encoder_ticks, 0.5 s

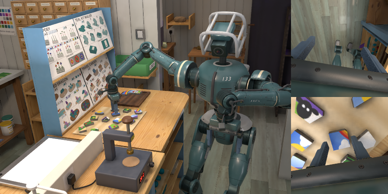R joints 25 117 -62 92 117 -58 6, 232 -641 46, 0 0 -100, -52 -86 0, 54. L joints 108 36 -95 77 103 -98 41, 537 215 211, 0 0 -100, 0 -100 0, 110. Torso joints 377. Base. Camera 1554 583 886, -74 -54 -39, -57 82 -5
2333,3374,1340,3096,3381,1391,2114,54,3276,2457,962,2920,3219,929,2515,110,377,0,0,2048

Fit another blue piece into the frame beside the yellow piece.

2328,3354,1326,3091,3371,1415,2118,54,3276,2457,962,2920,3219,929,2515,110,377,0,0,2048
